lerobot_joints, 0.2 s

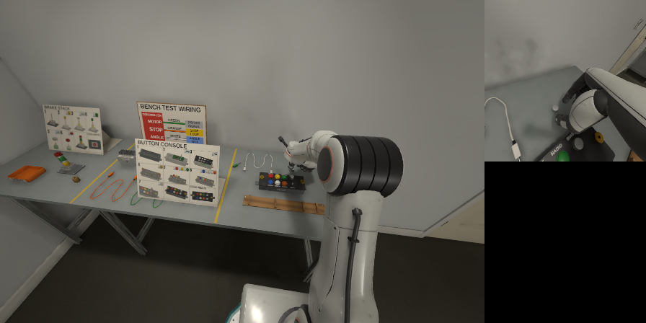R joints -3 28 102 -73 30 112, 772 -32 921, 31 16 -94, 57 -82 5, 19, tips 22 38 176, 22 95 178, 9 62 106, -14 57 94, -30 55 85. Torso joints 503. Base. Head 8 41. Camera 26 168 1578, 75 11 -66, 14 -99 0
{"j1.pos": -2.6, "j2.pos": 28.0, "j3.pos": 102.1, "j4.pos": -72.7, "j5.pos": 29.6, "j6.pos": 111.6, "grip.pos": 14, "thumb_x.pos": 21.6, "thumb_y.pos": 38.2, "thumb_z.pos": 176.4, "index_x.pos": 22.0, "index_y.pos": 95.1, "index_z.pos": 178.2, "middle_x.pos": 8.7, "middle_y.pos": 62.0, "middle_z.pos": 105.8, "ring_x.pos": -13.8, "ring_y.pos": 56.8, "ring_z.pos": 93.9, "little_x.pos": -29.9, "little_y.pos": 55.2, "little_z.pos": 84.6, "t1.pos": 503.5, "forward.pos": 0.0, "left.pos": 0.0, "turn_left.pos": 0.0, "pan.pos": 8.1, "tilt.pos": 41.0}

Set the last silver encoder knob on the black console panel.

{"j1.pos": -2.1, "j2.pos": 31.0, "j3.pos": 99.4, "j4.pos": -73.2, "j5.pos": 29.3, "j6.pos": 112.6, "grip.pos": 16, "thumb_x.pos": 21.6, "thumb_y.pos": 36.0, "thumb_z.pos": 176.4, "index_x.pos": 21.7, "index_y.pos": 96.5, "index_z.pos": 178.2, "middle_x.pos": 8.5, "middle_y.pos": 61.4, "middle_z.pos": 105.5, "ring_x.pos": -13.8, "ring_y.pos": 56.8, "ring_z.pos": 94.1, "little_x.pos": -29.5, "little_y.pos": 55.2, "little_z.pos": 84.6, "t1.pos": 503.6, "forward.pos": 0.0, "left.pos": 0.0, "turn_left.pos": 0.0, "pan.pos": 7.9, "tilt.pos": 41.0}
